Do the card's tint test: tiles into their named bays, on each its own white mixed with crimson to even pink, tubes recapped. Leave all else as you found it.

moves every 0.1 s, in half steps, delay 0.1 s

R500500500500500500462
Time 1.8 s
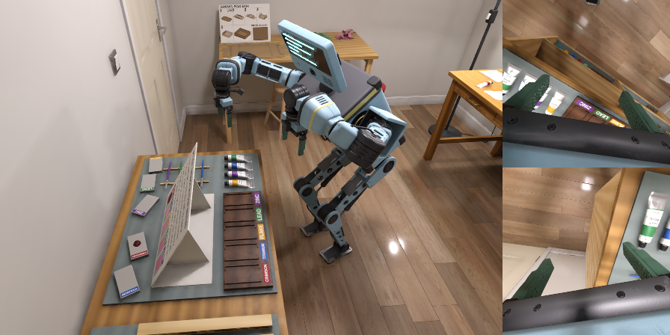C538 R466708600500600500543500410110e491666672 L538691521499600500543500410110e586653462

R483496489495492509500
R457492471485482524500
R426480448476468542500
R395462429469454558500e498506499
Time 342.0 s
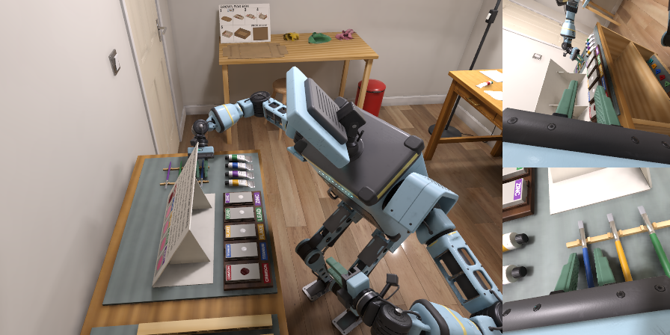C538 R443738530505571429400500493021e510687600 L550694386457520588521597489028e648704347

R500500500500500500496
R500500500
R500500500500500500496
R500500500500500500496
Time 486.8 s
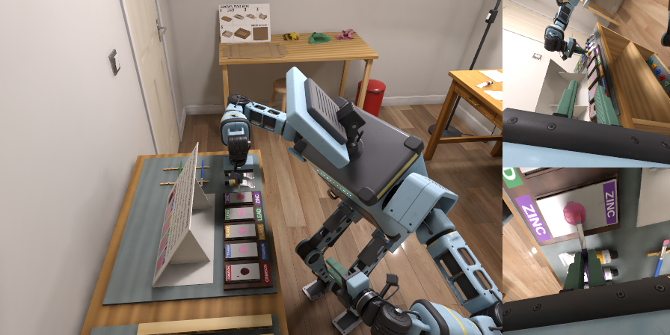C538 R484725507499598519400500493008e483676573 L550694386457520588521597489028e648704347

R504500524
R507500511
R509500487
R505500467
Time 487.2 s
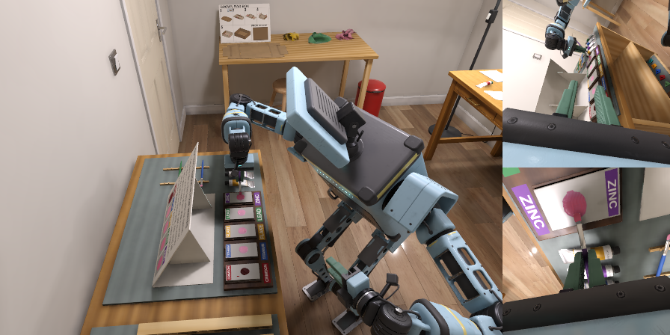C538 R485725509499598519400500493008e485677577 L551694386457520588521597488028e648704347

R499500464
R492502481
R488502505
R492500527
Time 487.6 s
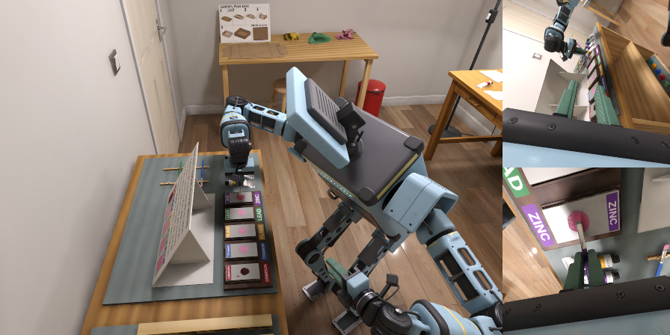C538 R485725504499598519400500493008e482676570 L550694386457520588521597489028e648704347

R497500538
R506500528
R513500507
R513500481
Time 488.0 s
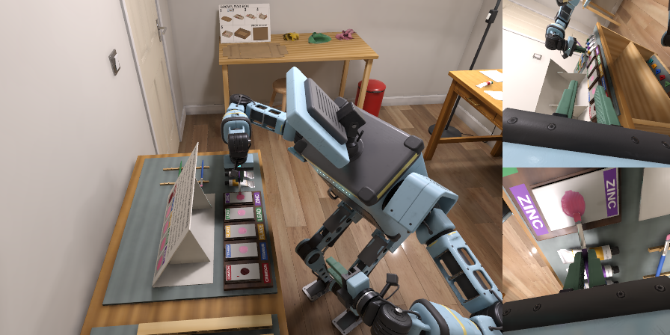C538 R485725510499598519400500493008e485678577 L551694386457520588521597488028e648704347

R507502463e477490464
R497502466e479488466
R487500483
R485500509
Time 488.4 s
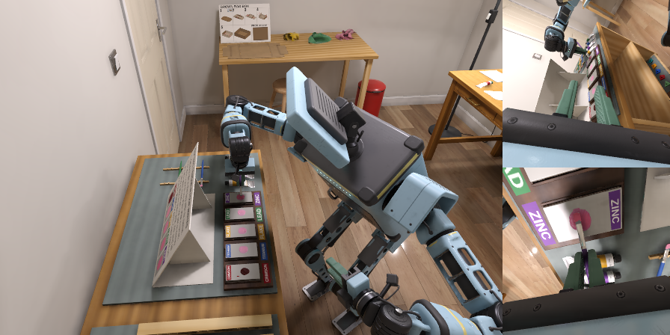C538 R485725504499598519400500493008e482676570 L550694386457520588522597489028e648704347

R489500533
R499500538
R510500529
R518500501
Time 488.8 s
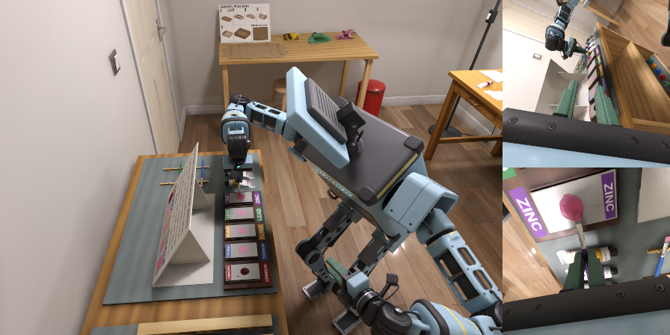C538 R484725510499598519400500493008e485677576 L550694386457520588521597489028e648704347

R516500475
R505500461
R491500465
R483502489
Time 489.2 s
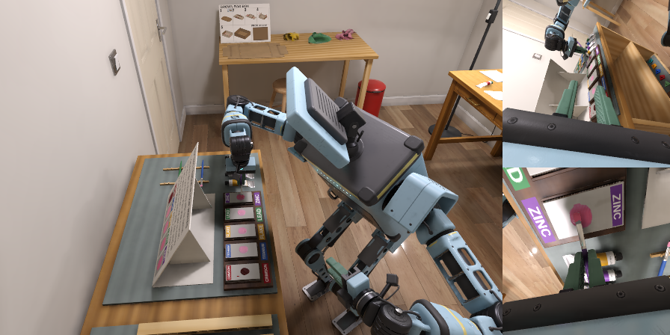C538 R486725505499598519400500493008e483677572 L550694386457520588521597489028e648704347

R479502516
R489500537
R503500542
R516500523
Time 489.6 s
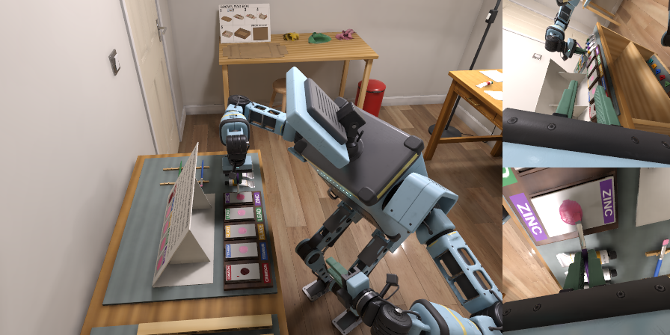C538 R484726510499598519400500493008e485678577 L550694386457520588521597489028e648704347

R524500496
R518500470e482486471
R505500457
R486502469
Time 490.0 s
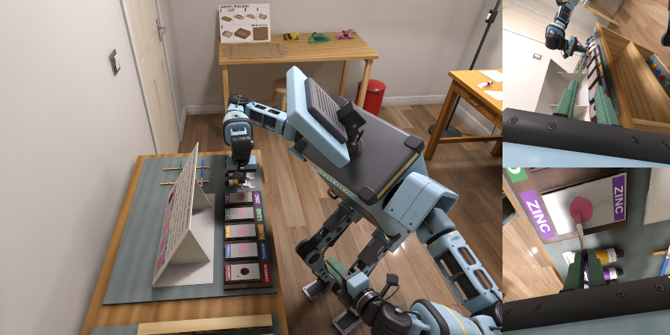C538 R487725507499598519400500493008e484677575 L551694386457520588521597488028e648704347

R475502492
R478500522
R489500541
R509500537
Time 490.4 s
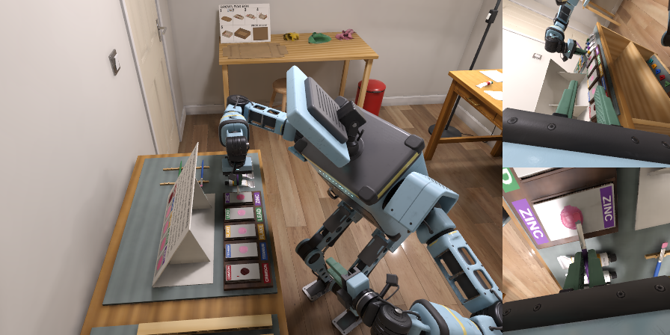C538 R483726507499598519400500493008e483677573 L550694386457520588521597489028e648703347

R522500520
R523500490
R520500468
R510500473
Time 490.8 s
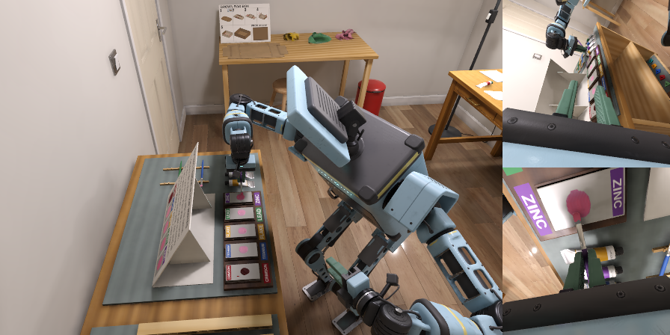C538 R487726509499598519400500493008e485677577 L551694386457520588521597489028e648703347

R503500490
hold
hold
R489500487
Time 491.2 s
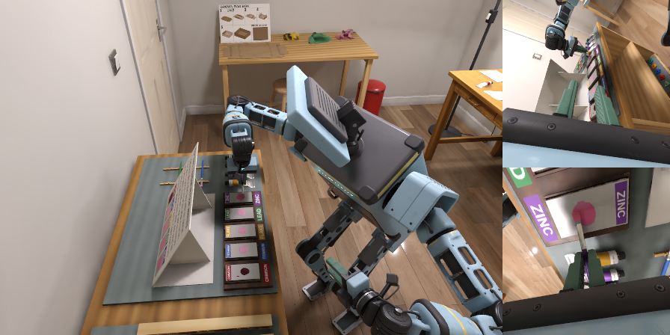C538 R488726506499598519400500493008e483677573 L550694386457520588521597488028e648703347

R478502478
R474502498
R478500526
R493500541
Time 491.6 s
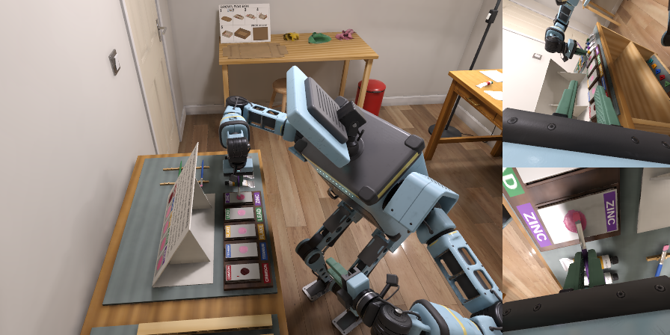C538 R484726505499598519400500493008e482677571 L550694386457520588521597489028e648703347

R511500537
R523500514
R525500486e489490485
R513500463e475486464
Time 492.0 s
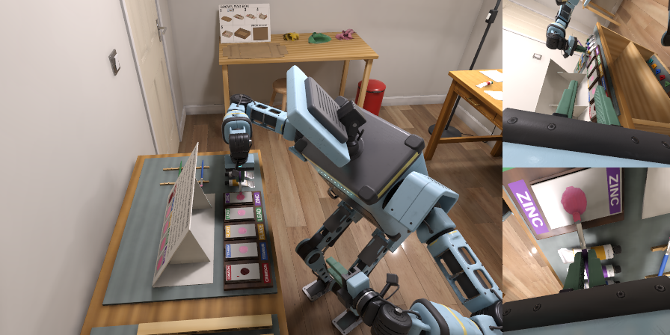C538 R486726510499598519400500493008e486678578 L551694386457520588521597488028e648703347

R497500458
R482500477
R474500504
R482500529
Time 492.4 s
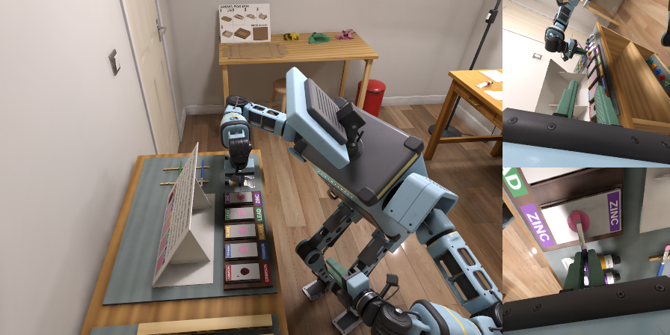C538 R485726504499598519400500493008e482676571 L550694386457520588521597489028e648704347

R497502542
R513502531
R521500508
R519500480
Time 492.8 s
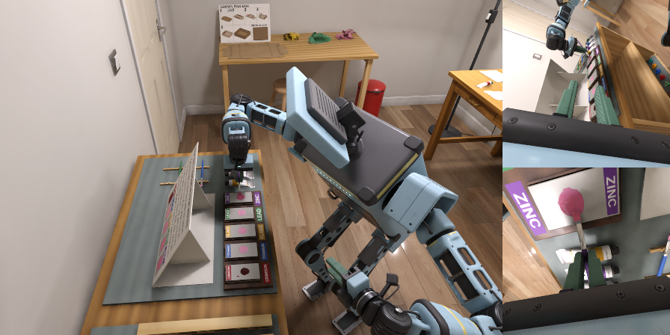C538 R485726511499598519400500493008e486678578 L551694386457520588521597488028e648704347

R509500461
R493500464
R482500481
R483500509
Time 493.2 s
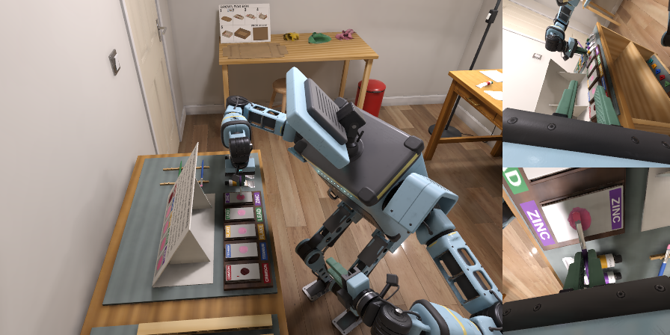C538 R485726504499598519400500493008e482677572 L550694386457520588522597489028e648704347

R489502533
R501502538
R512500529
R516500503e500492502
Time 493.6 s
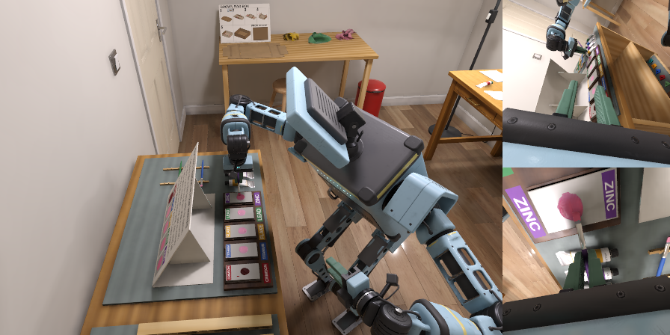C538 R484727510499598519400500493008e485678576 L550694386457520588521597489028e648704347

R514500477
R503500464
R493500464
R487500489
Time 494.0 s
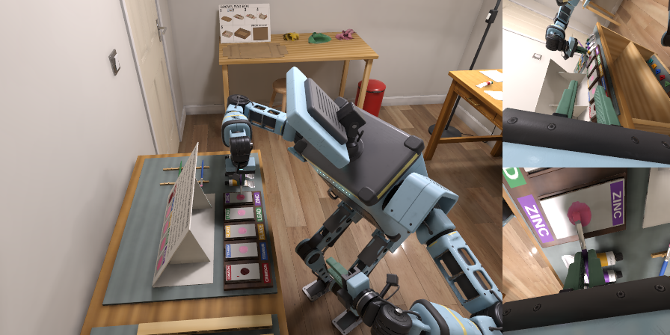C538 R486727506499598519400500493008e483677573 L550694386457520588521597489028e648704347

R485500515
R493502535
R503502538
R510500519
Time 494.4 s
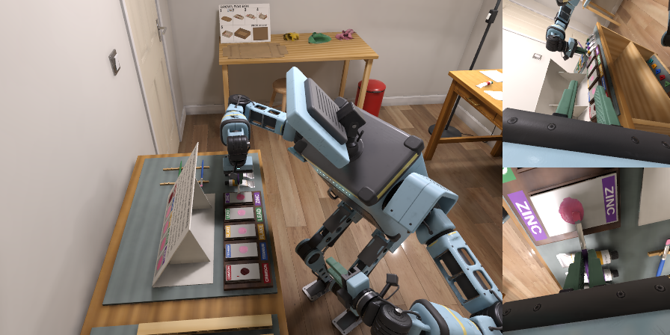C538 R484727509499598519400500493008e484677575 L550694386457520588521597489028e648704347

R512500497
R508500473
R503500462
R496500472
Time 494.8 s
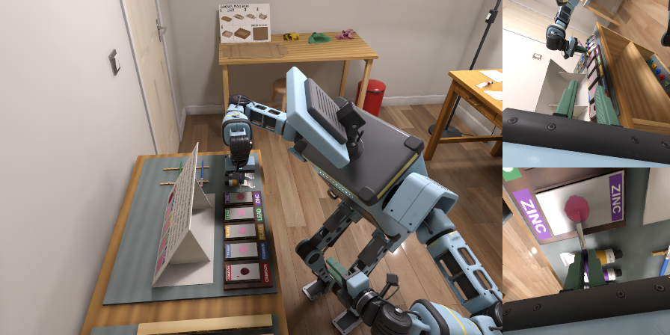C538 R486727507499598519400500493008e485678575 L551694386457520588521597489028e648704347

R490500495
R489500519
R495500535
R503500532
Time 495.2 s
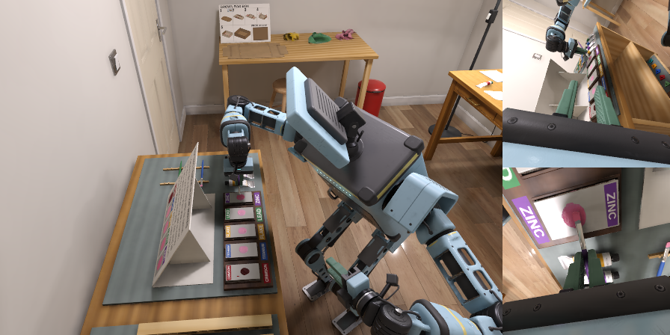C538 R484727509499598519400500493008e485678576 L550694386457520588521597489028e648704347

R507500515
R507502491
R506500473
R502490480e486488479
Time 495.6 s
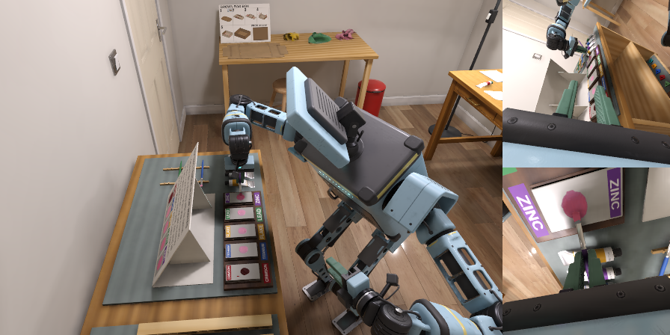C538 R486727508499598519400500493008e484678575 L550694386457520588521597489028e648704347

R496482496e498488496
R468476507e506490504
R446476508
R460486507
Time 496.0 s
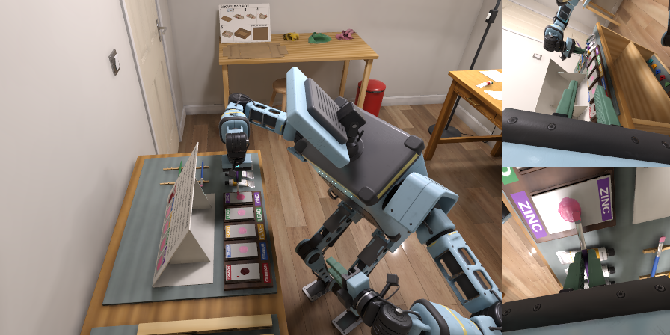C538 R481723508499598519400500493008e484676575 L551694386457520588521597489028e648704347

R486496503
R498498500
hold
R500498500
R498488504498500500500
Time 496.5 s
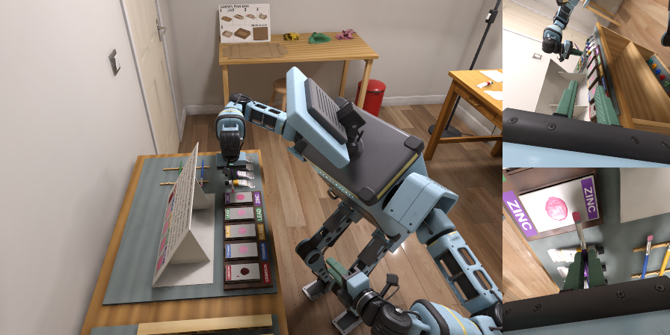C538 R478722509499598519400500493008e485676575 L551694386457520588521597489028e648704347

R493478513492500501500
R479486538476500500500
R465498561462500497500
R456508578454500496500
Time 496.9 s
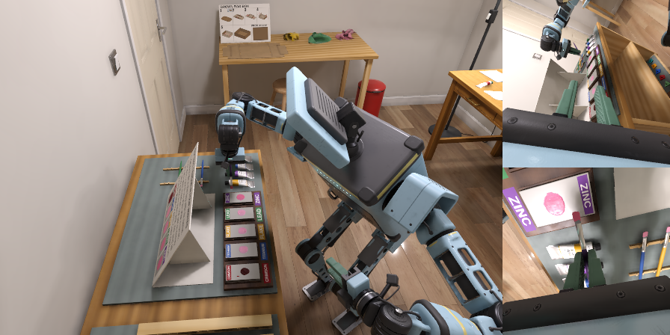C538 R476719512499599510400500493008e489677582 L550694386457520588521597489028e648704347

R448514576452500496500
R430514558462500497500
R410512533478500500500
R393512511490500501500
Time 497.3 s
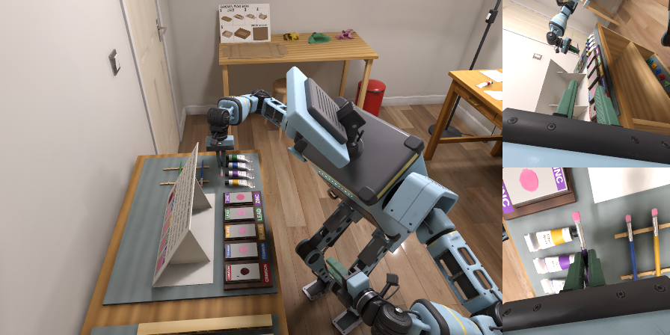C538 R464721528502597477400500494008e509683600 L551694387457520588521597488028e648704347

R384510499
R379510494
R379510492e429484433 Le502500500
R381510491502500500500
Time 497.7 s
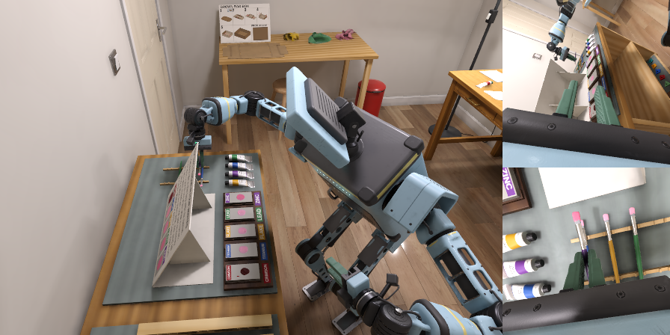C538 R439723529502596472400500494008e499682592 L550694386457520588521597489028e648704347

R383508493
R397514492
R407518491
R435532493
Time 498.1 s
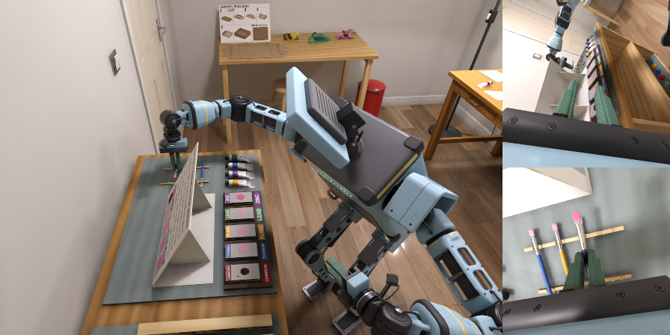C538 R412726529502596472400500494008e481679570 L550694386457520588522597488028e648704347

R467546495
R488548497
R496540496500500500500
R500528496
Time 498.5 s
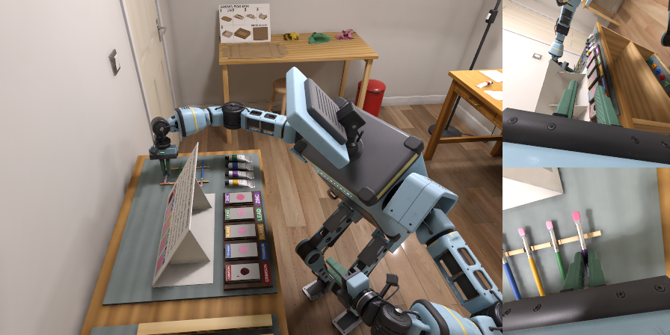C538 R405734528502596473400500494008e479682565 L550694386457520588521597488028e648704347

R502516498
R502508500
hold
hold
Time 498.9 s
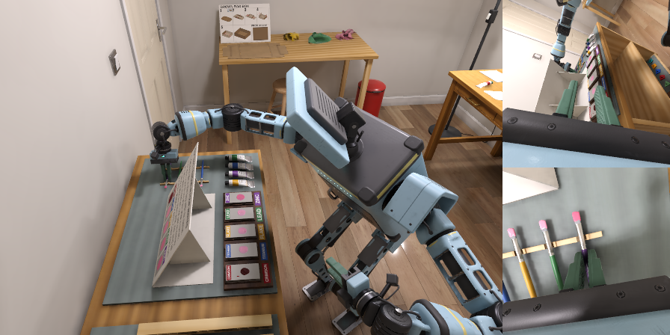C538 R406738528502596473400500494008e479683565 L550694386457520588521597489028e648704347

R500500498500500500518
hold
hold
hold
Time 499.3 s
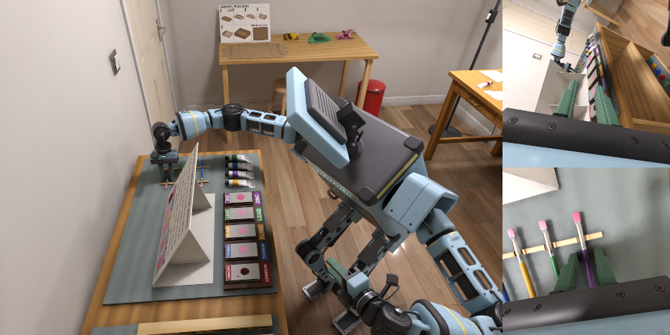C538 R406738528502596473400500494026e479683565 L550694386457520588521597489028e648704347

hold
R498482502
R498460506
R501446508
R501444508
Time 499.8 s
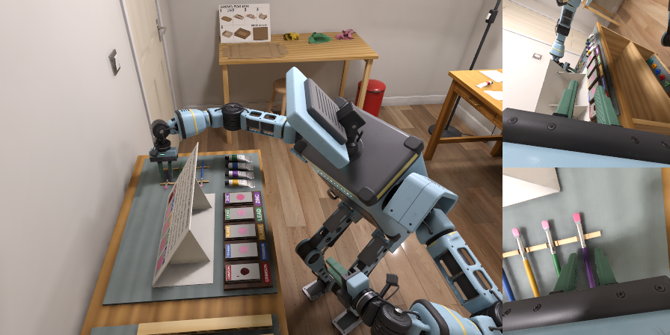C538 R405734528502596473400500494026e479682565 L550694386457520588521597489028e648704347

R499444508
R498444506e502472496
R500440506
R500434506
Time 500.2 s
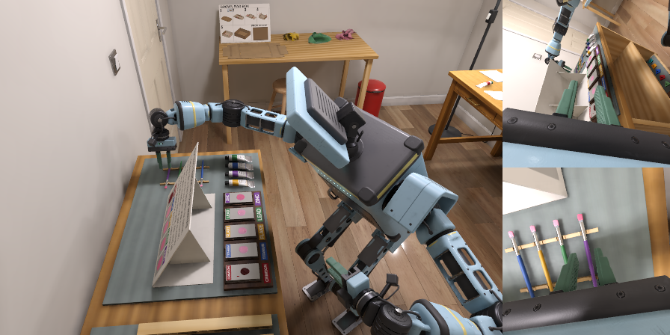C538 R405722530502596472400500494026e479677565 L550694386457520588521597489028e648704347

R498436506
R498442506
R498462504
R500484502
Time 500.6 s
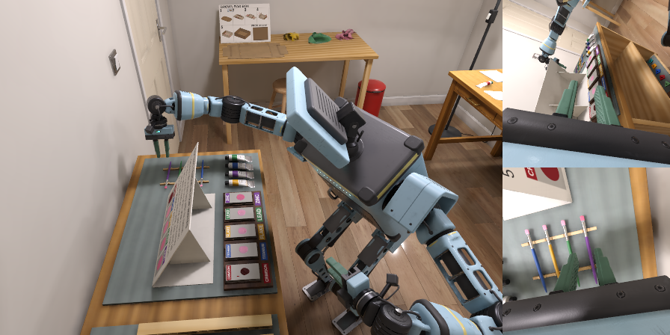C538 R405708532502596472400500494026e478672562 L550694386457520588521597489028e648704347

hold
hold
hold
hold
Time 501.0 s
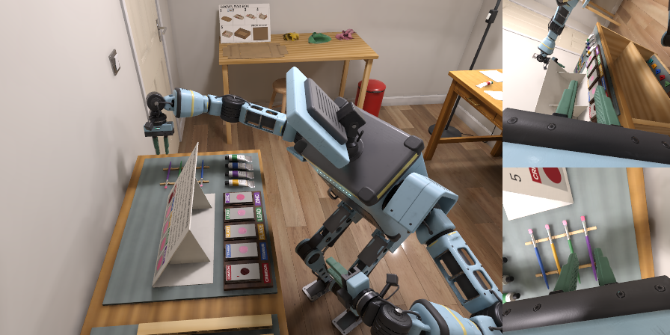C538 R405706532502596472400500494026e478671562 L550694386457520588521597489028e648704347

hold
hold
hold
hold
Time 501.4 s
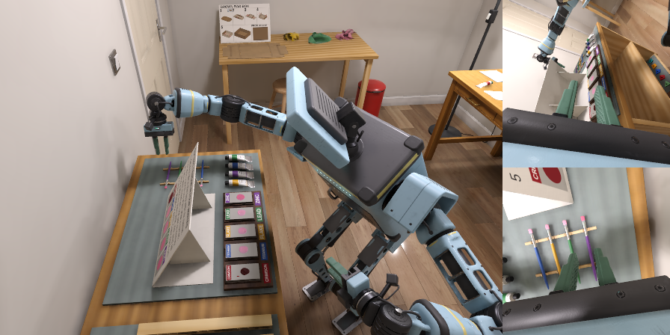C538 R405706532502596473400500494026e478671562 L550694386457520588521597489028e648704347

hold
hold
hold
hold
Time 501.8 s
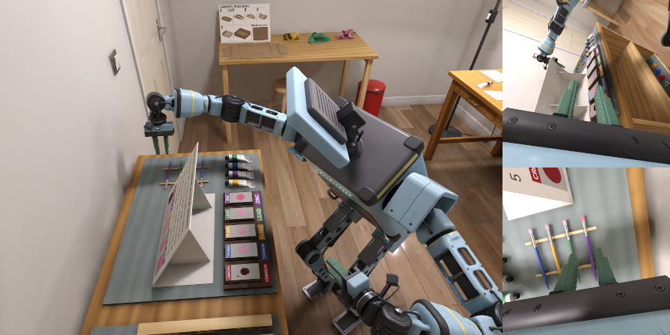C538 R405706532502596473400500494026e478671562 L550694386457520588521597489028e648704347

done
